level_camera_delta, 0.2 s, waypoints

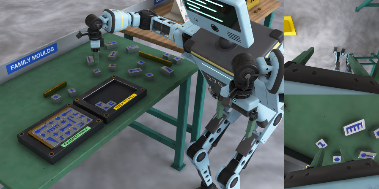R -246 916 1649, -1 100 0, -11 0 99, 48. L 296 721 866, 0 100 0, -60 0 80, 110. Base. Camera 997, 0 57 82, 100 0 0

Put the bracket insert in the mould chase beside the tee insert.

R491503561501486500500 L500500500 B500500500
